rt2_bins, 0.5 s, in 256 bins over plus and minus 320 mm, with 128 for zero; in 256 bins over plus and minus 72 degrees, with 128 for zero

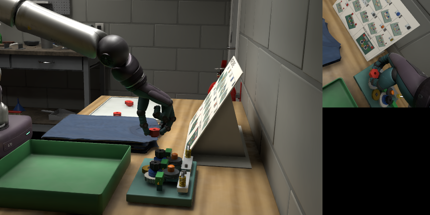R 610 -126 116, 0 0 -100, 89 46 0, 23, tips 15 26 124, 24 65 126, 6 64 125, -10 43 56, -22 42 51. Base. Camera 733 -1094 412, -11 97 -24, 99 11 2

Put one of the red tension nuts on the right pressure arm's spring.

0 151 82 127 128 128 137 233 128 128 128 128 128 128 128 128 128 128 128 128 128 128 128 128 128 128
